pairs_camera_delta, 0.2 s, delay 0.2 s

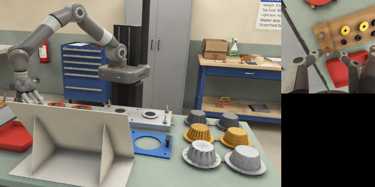R -593 83 1182, 0 95 30, 87 15 -47, 32, tips 0 -29 176, 30 125 157, 0 27 178, -30 125 157. Base. Camera 549, 4 -95 -32

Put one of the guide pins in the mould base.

position x=+0 y=+1 z=+0 grip=-13 thumb thumb_x=+0 thumb_y=+7 thumb_z=+0 index index_x=+0 index_y=+0 index_z=+0 middle middle_x=+0 middle_y=-7 middle_z=+0 ring ring_x=+0 ring_y=+0 ring_z=+0
